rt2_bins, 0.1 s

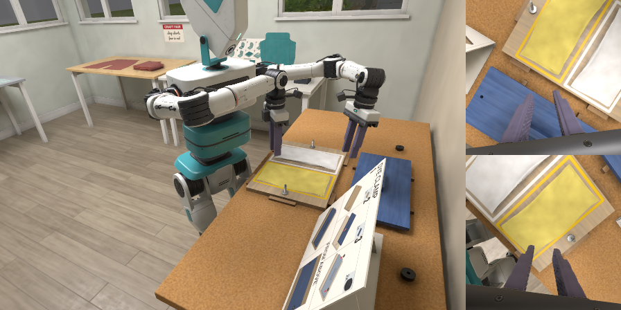R 347 49 160, 0 1 -100, 90 -43 0, 35. L 527 236 152, -5 -15 -99, -90 43 -2, 37. Base. Camera 1007 -598 679, -71 49 -50, 60 80 -6

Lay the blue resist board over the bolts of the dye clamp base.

0 134 122 130 128 128 142 179 133 130 129 127 129 142 181 128 128 128
